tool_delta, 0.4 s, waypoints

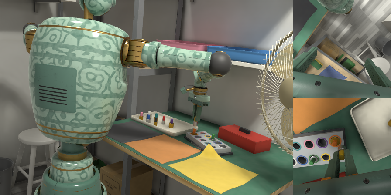R 274 411 1444, -1 100 2, -46 -2 89, 13. L -323 286 1632, 0 100 0, -95 0 33, 110. Base. Camera 519, 2 22 97, 100 -8 0

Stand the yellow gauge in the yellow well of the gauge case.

R469441509501500510487 L500500500 B500500500
